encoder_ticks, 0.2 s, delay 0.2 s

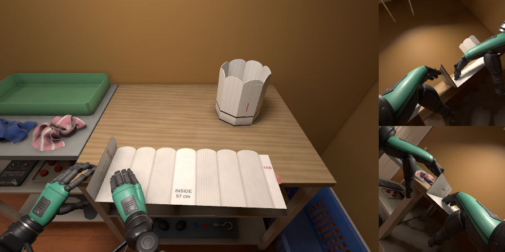R joints 11 -1 -59 84 110 30 -104, 423 208 773, 59 33 -73, 63 38 68, 96, tips 15 -12 123, 21 103 125, 4 105 126, -13 107 122, -28 105 102. L joints -29 41 6 102 -10 32 45, 425 299 809, 71 -38 -59, -53 27 -81, 96, tips 15 12 123, 21 -108 123, 4 -106 125, -13 -107 122, -28 -104 102. Torso joints 258. Base. Head 0 36. Camera 135 0 1318, 74 0 -67, 0 -100 0
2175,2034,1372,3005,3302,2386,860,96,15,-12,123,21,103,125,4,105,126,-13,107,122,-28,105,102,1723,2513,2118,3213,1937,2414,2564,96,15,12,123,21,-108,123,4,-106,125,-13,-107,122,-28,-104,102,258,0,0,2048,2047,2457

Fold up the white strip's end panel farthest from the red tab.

2175,2035,1372,3003,3316,2386,848,86,15,-12,123,21,91,128,5,102,126,-13,107,122,-28,105,102,1724,2517,2126,3159,1943,2468,2563,96,15,13,123,21,-106,124,4,-106,125,-13,-107,122,-28,-104,102,258,0,0,2048,2047,2457
